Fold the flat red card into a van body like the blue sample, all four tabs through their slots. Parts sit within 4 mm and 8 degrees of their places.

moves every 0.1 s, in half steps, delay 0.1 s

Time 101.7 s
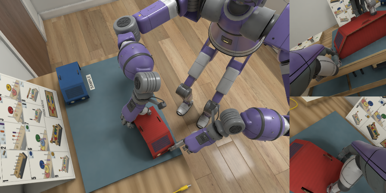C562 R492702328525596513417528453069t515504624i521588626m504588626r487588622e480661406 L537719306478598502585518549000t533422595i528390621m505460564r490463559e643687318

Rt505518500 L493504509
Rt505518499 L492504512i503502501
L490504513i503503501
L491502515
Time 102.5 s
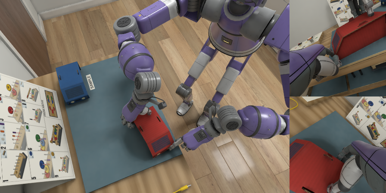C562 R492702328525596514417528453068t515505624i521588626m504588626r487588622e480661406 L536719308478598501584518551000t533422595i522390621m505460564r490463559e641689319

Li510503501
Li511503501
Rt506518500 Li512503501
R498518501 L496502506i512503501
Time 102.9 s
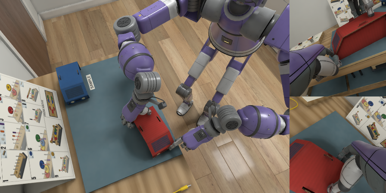C562 R492702328525596513417528453068t514505624i521588626m504588626r487588622e480661406 L536719308478598501584518551000t533422595i523390621m505460564r490463559e641689319

R498516501t506519500 L499502498i513503501
R498510501 L504500490i512503501
R498504501 L508496484i513503500
R496498502t506517500 L518482486i510503500
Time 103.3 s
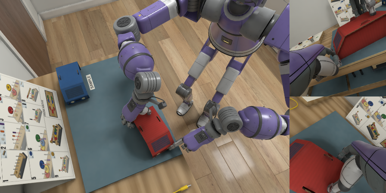C562 R492702329524596514417528453066t515507624i521588626m504588626r487588622e480660406 L537719306478598502584518551000t533422595i531390622m505460564r490463559e643687318

R496492500 L527466491i508502500
R494480500t503511500 L533450502i504501500
R494466502t501505500e499488498 L538438513i498499500
R495450509497496503500t497485501i500505500m500505500r500506500e494482507 L540430529i492498500
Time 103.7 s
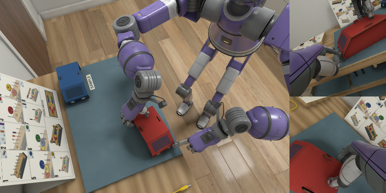C562 R491699329523596513416526453051t520522625i521588626m504588626r487588622e480658406 L543712305479598502585518549000t533422595i540393622m505460564r490463559e649681317

R497442514496490506500t495474500i500511500m500511500r500511500e491480515 L539428543i492498500
R503434523493480509500t496471499i500512500m500515500r500516500 L540428551i494499500
R508432531491472510500t497479497i500510499m500513499r500510500 L537430550i496499500
R511430537492468512500i500507498r500508500 L531442544
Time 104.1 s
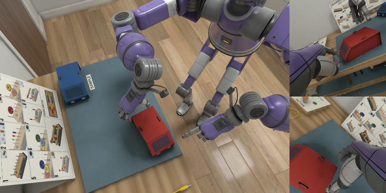C562 R491686332517598511420520444091t516494625i521600626m504601626r487602622e477654411 L551696314478598502585518549000t533422595i531391622m505460564r490463559e655674316

R511432537492470512500 L522460532
R508446529495476509500m500501500 L510480515e505482496
R506462519495484504500
R504482509499492503500
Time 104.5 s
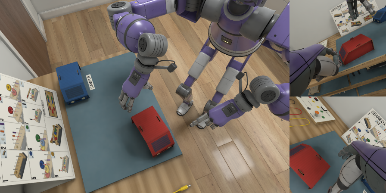C562 R493674339508599508431511428096t515488623i521605624m504606625r487607622e474649417 L555689320479598502585518549000t533422595i529390622m505460564r490463559e657670316

R502492504500496500500 L499500498
hold
hold
L500500500
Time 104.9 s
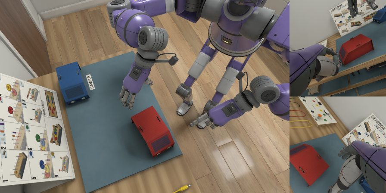C562 R493672340507599508433511426096t515488623i521605624m504606625r487607622e474649418 L555689320479598502585517549000t533422595i529390622m505460564r490463559e657670316

hold
L501500502
L501498502
hold
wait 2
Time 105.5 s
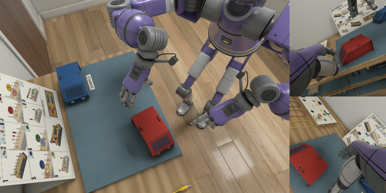C562 R493672340507599508433511426096t515488623i521605624m504606625r487607622e474649417 L555689320479598502585517549000t533422595i529390622m505460564r490463559e657670316

hold
hold
hold
hold
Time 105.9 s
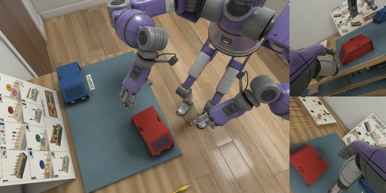C562 R493672340507599508433511426096t515488623i521605624m504606625r487607622e474649417 L555689320479598502585517549000t533422595i529390622m505460564r490463559e657670316

hold
hold
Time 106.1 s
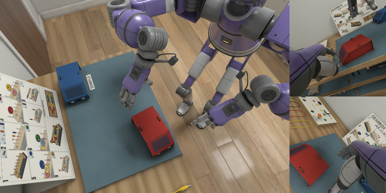C562 R493672340507599508433511426096t515488623i521605624m504606625r487607622e474649417 L555689320479598502585517549000t533422595i529390622m505460564r490463559e657670316

hold
hold
hold
hold
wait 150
done
